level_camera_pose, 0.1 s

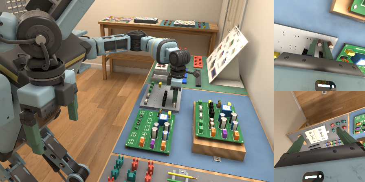R -165 305 385, 0 100 0, 33 0 94, 110. L 192 535 923, 0 100 0, -23 0 -97, 23. Base. Camera 1423, 1 47 88, 100 -2 0
R459576346500600500533500594110 L548634481500600500477500403023 B500500500

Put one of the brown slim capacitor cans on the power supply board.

L548635481500600500477500403023
